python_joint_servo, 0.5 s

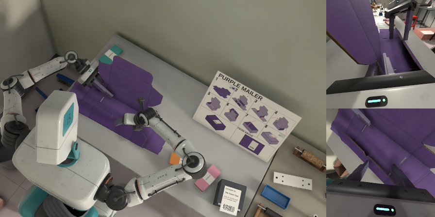R joints 115 42 -118 118 112 -49 34, 393 -63 33, 1 42 -91, 52 -78 -36, 89. L joints 53 45 -53 84 -57 69 -63, 496 85 37, -5 -89 -45, -99 -1 13, 19. Torso joints 216. Base. Camera -180 -405 1686, 40 13 -91, 49 -87 9
right.servo_j([2.006, 0.731, -2.061, 2.059, 1.958, -0.854, 0.586])
right.gripper.move(0.089)
left.servo_j([0.930, 0.783, -0.931, 1.474, -1.002, 1.205, -1.104])
left.gripper.move(0.019)
torso.move(0.216)
base.move(0.000, 0.000, 0.000)

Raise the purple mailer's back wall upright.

right.servo_j([1.962, 0.735, -2.073, 2.042, 1.952, -0.826, 0.556])
right.gripper.move(0.090)
left.servo_j([0.887, 0.825, -0.911, 1.569, -1.043, 1.123, -1.169])
left.gripper.move(0.000)
torso.move(0.215)
